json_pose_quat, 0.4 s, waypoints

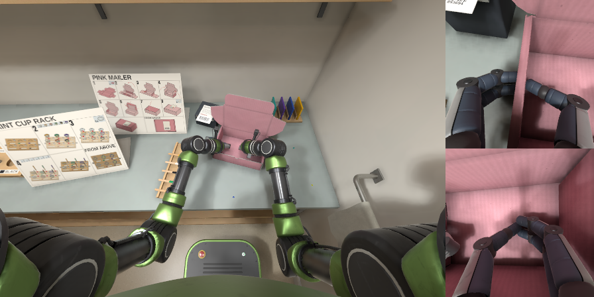R 571 -127 23, 41 -4 -91, -25 -97 -7, 0, tips 0 -6 145, 12 3 146, -12 2 145. L 626 24 22, 66 -11 -74, -23 -97 -6, 8, tips 0 16 128, 12 -9 129, -12 -10 130. Base. Head 0 58. Camera 102 0 800, 53 0 -85, 0 -100 0
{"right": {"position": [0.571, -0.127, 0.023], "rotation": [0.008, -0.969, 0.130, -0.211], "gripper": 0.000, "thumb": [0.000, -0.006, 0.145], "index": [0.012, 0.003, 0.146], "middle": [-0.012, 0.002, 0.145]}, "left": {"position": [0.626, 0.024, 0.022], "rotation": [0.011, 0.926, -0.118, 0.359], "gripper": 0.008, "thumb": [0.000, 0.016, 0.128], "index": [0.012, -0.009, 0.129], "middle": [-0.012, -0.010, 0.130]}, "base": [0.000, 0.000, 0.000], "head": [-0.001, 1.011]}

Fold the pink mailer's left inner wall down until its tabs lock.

{"right": {"position": [0.570, -0.126, 0.020], "rotation": [0.008, -0.969, 0.129, -0.210], "thumb": [0.000, -0.004, 0.144], "index": [0.012, 0.002, 0.145], "middle": [-0.012, 0.002, 0.146]}, "left": {"position": [0.629, 0.023, 0.022], "rotation": [0.016, 0.925, -0.124, 0.360], "gripper": 0.000, "thumb": [0.000, 0.012, 0.126], "index": [0.012, -0.001, 0.125], "middle": [-0.012, -0.006, 0.129]}}
